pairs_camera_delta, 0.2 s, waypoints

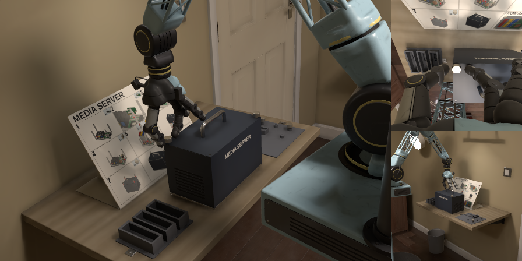R -78 12 1288, 8 88 46, 61 -41 68, 35, tips 0 -29 176, 30 121 160, 0 29 178, -30 123 159. Base. Camera 796, -8 -88 -46

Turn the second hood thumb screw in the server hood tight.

position x=-1 y=-18 z=-8 rotation rx=+0.0 ry=-0.4 rz=-0.2 grip=+1 thumb thumb_x=+0 thumb_y=+0 thumb_z=+0 index index_x=+0 index_y=+3 index_z=-2 middle middle_x=+0 middle_y=+1 middle_z=+0 ring ring_x=+0 ring_y=+2 ring_z=-1 | base forward=+0 left=+0 turn_left=+0.0
